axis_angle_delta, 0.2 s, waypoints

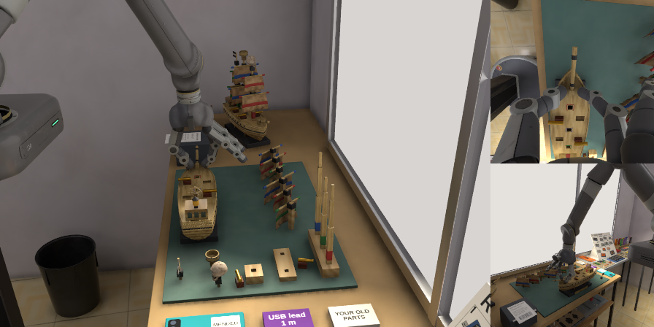R 418 334 119, 3 6 -100, 99 11 4, 19, tips 0 -22 176, 30 122 160, 0 20 178, -30 122 159. Base. Camera 598 -830 668, -4 90 -43, 100 3 -3

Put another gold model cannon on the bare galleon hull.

position: 0.0 0.0 0.0; gripper: 2.0; thumb: 0.0 0.0 0.0; index: 0.0 0.3 -0.3; middle: 0.0 0.1 -0.1; ring: 0.0 0.2 -0.2
